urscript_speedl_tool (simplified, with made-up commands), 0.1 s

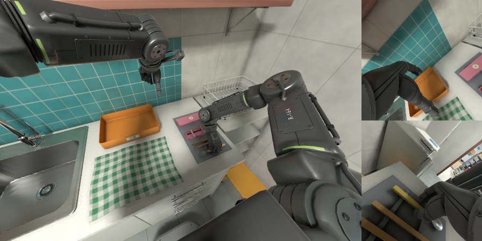R 178 563 355, -1 100 0, 40 0 -92, 12, tips 13 27 104, 20 51 105, 5 52 105, -8 34 55, -17 33 50. L -97 240 425, 0 100 0, 39 0 -92, 81, tips 13 11 103, 20 -89 104, 6 -90 105, -8 -34 56, -18 -33 50. Base. Camera 587, 0 70 71, 100 0 0

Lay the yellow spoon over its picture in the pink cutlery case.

right: speedl(in_tool([0.000, 0.000, 0.000, 0.00, 0.00, 0.00]), a=5)
right: rq_move(237)
right: set_thumb([0.001, 0.016, 0.000])
right: set_index([0.000, -0.017, 0.001])
right: set_middle([0.000, -0.018, 0.000])
right: set_ring([0.000, 0.000, 0.000])
right: set_little([0.000, 0.000, 0.000])
left: speedl(in_tool([0.000, 0.000, 0.000, 0.00, 0.00, 0.00]), a=5)
left: rq_move(0)
left: set_thumb([0.000, 0.000, 0.000])
left: set_index([0.000, 0.000, 0.000])
left: set_middle([0.000, 0.000, 0.000])
left: set_ring([0.000, 0.000, 0.000])
left: set_little([0.000, 0.000, 0.000])
set_base([0.000, 0.000, 0.00])
